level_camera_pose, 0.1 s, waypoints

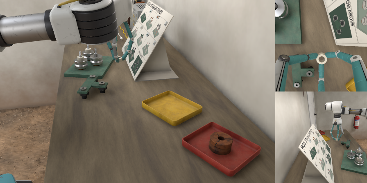R -75 359 979, 0 100 0, 79 0 -61, 21, tips 0 -16 198, 16 9 199, -14 9 198. Base. Camera 465, 0 46 89, 100 0 0
R481590495500600500579500439021t500500500i500500500m500500500 B500500500

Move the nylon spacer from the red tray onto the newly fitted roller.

R467588517500600500579500439007t501515496i476486490m522489492
